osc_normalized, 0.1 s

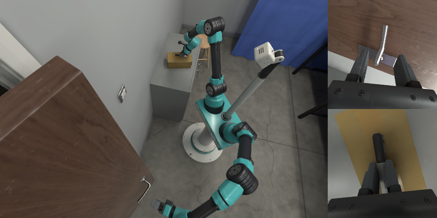R 102 -723 135, 44 -24 -86, -46 -89 1, 16. L 765 402 243, 70 -67 -27, 23 -15 96, 50. Camera 705 350 1320, -17 -42 -89, -94 35 1

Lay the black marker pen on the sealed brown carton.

[0.000, 0.000, -0.012, 0.000, 0.000, 0.000, 0.98, 0.000, 0.000, 0.000, 0.000, 0.000, 0.000, -0.06]
